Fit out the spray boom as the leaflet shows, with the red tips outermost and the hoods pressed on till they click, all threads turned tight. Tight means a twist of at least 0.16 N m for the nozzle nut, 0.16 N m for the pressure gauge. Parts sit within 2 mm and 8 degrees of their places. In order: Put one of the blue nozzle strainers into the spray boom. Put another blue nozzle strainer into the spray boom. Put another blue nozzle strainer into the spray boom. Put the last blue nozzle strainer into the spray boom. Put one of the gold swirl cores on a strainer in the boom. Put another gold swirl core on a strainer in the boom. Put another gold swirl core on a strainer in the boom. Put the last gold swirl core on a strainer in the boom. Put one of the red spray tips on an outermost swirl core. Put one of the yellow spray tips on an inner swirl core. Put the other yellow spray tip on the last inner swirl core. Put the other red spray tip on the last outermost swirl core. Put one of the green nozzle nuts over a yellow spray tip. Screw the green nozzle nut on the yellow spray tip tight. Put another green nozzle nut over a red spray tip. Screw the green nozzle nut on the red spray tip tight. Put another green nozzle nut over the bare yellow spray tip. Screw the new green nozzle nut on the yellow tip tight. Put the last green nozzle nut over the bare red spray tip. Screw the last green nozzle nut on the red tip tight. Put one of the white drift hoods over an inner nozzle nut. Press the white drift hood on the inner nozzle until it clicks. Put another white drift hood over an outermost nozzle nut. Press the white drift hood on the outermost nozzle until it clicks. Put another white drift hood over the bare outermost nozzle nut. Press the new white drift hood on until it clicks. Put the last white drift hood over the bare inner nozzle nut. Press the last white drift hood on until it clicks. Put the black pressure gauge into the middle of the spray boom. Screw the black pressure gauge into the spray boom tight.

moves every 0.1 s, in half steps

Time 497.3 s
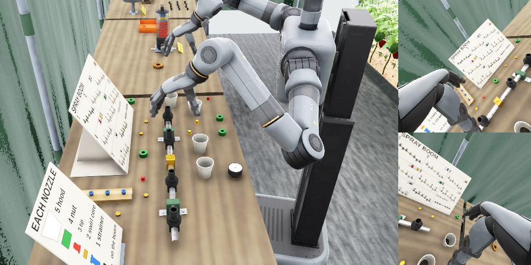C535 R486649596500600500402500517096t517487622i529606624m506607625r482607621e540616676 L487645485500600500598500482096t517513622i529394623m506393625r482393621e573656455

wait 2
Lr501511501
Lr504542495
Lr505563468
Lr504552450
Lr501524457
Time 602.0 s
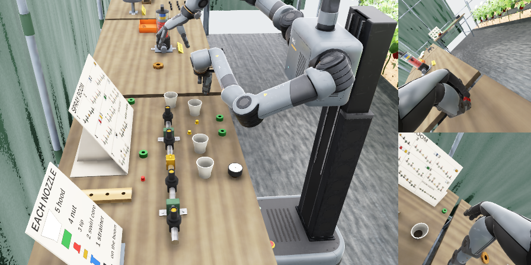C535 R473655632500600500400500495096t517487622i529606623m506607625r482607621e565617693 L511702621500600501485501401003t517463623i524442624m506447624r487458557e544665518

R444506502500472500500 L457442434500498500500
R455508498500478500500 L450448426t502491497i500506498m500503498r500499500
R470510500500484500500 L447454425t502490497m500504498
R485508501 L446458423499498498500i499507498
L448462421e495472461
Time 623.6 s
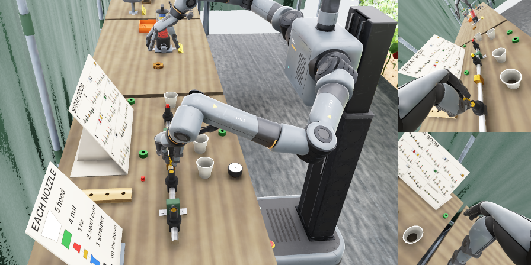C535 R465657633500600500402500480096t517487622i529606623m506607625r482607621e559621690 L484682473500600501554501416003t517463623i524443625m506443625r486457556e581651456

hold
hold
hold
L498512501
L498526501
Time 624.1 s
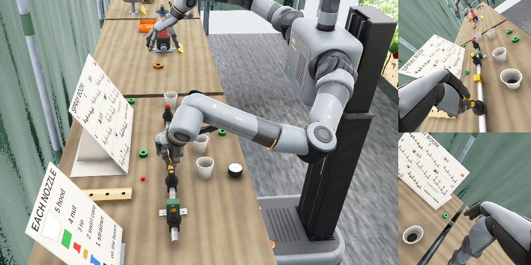C535 R465657633500600500402500480096t517487622i529606623m506607625r482607621e559621690 L484683473500600501554501416003t517463623i524444625m506443624r486457556e581651456

L498528501t501491498m500505498
L500522500
L500514500t501491497i500505498
L501508502
hold
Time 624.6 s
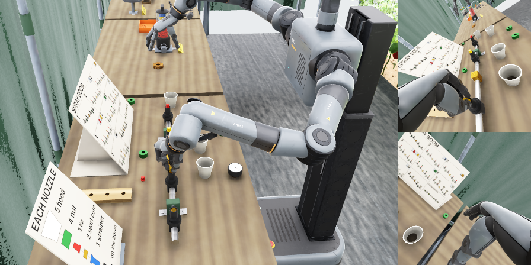C535 R465657633500600500402500480096t517487622i529606623m506607625r482607621e559621690 L483688473500600501554501416003t517463623i524443624m506443625r486457556e581653456

Lt500493498i500504499m500504498
Lt500498500i500501500m500501500
Lt500501500i500499500m500499500
Lt500501500i500499500m500498500
Lt500502500i500498500m500498500
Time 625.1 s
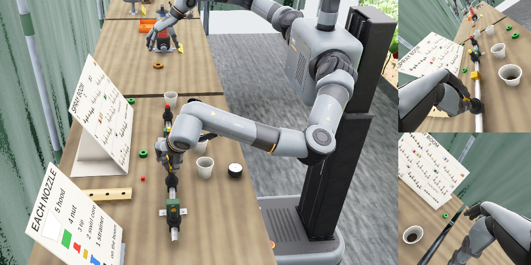C535 R465657633500600500402500480096t517487622i529606623m506607625r482607621e559621690 L483688473500600501554501416006t517464624i524442625m506442625r486457556e581653456

Lt500502500i500497500m500497500
Lt500505500i501494500m500494500r500501502
Lt500506500i501494500m500494500r500501505
Lr500501505
Lt500503500r500501505
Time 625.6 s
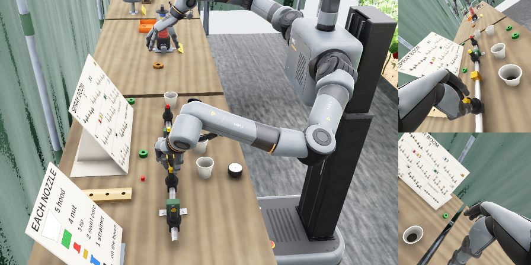C535 R465657633500600500402500480096t517487622i529606623m506607625r482607621e559621690 L483688473500600501554501416019t517470624i525436625m506435625r487458560e581653456

Li500499500r500501505
Lr500501504
Lr500501503
Lr500501502
hold
hold
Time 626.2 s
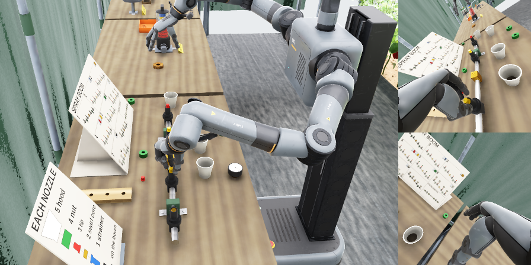C535 R465657633500600500402500480096t517487622i529606623m506607625r482607621e559621690 L483688473500600501554501416020t517471624i525435625m506435625r487460566e581653456

L500490500t500503500i500497500m500497500
L498478501e497486497
L482470510500494500500
L463474523500488500500
L445498536500482500500
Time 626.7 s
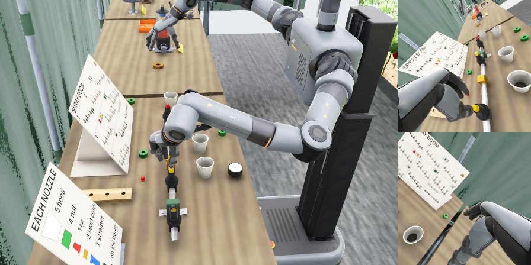C535 R465657632500600500402500480096t517487622i529606623m506607625r482607621e559621690 L478683476500600501559501419026t516474624i525432625m506432625r487460567e578651457

L430522543500476500500
L427540546500476500500
L432550542501478502500
L441562537501480502500
L453568529499484503500
